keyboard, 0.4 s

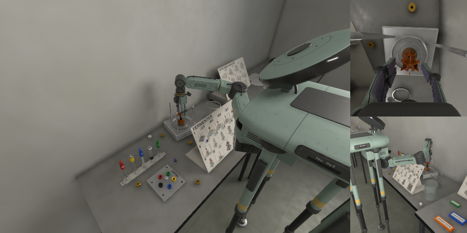R 12 702 952, 0 100 0, -53 0 85, 62. Base. Camera 862, -3 61 79, 100 4 0

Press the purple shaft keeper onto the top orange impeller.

> r26 s5
